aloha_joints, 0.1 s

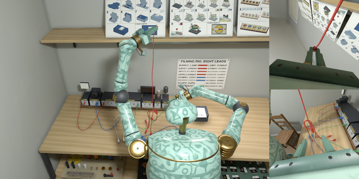R joints 116 39 -87 101 151 -55 152, 514 10 254, -6 87 -49, 100 7 -1, 50. L joints 144 19 -33 54 106 -69 28, 515 121 808, 57 -77 28, 82 56 -11, 11. Torso joints 188. Base. Camera -747 218 1262, 82 2 -57, 0 -100 -4
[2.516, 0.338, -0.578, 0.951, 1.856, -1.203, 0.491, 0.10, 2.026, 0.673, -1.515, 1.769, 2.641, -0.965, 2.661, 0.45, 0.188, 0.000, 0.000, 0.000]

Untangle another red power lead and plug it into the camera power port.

[2.516, 0.339, -0.578, 0.951, 1.856, -1.203, 0.491, 0.00, 2.040, 0.662, -1.504, 1.781, 2.604, -0.976, 2.624, 0.20, 0.188, 0.000, 0.000, 0.000]
